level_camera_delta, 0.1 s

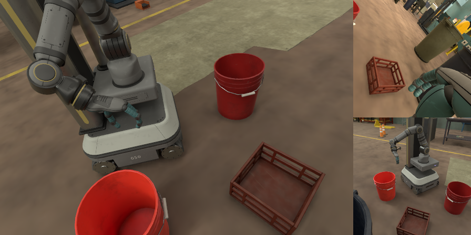R -194 381 374, 13 99 -1, 99 -13 -9, 51, tips 13 9 104, 18 72 105, 3 72 105. Camera 886, -10 71 70, 99 15 0

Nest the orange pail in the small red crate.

R448541468498516493504t500497500i500501500m500501500
